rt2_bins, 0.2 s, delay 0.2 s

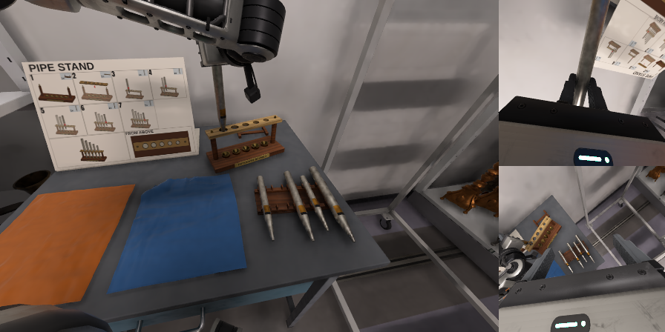R 428 -111 1279, 57 0 -82, 0 -100 0, 110. L 549 243 1124, 69 67 -27, -70 71 0, 23. Base. Camera 121 26 1192, 73 23 -64, 30 -95 0

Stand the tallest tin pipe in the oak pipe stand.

0 128 128 128 128 128 128 0 128 128 107 128 128 128 211 128 128 128
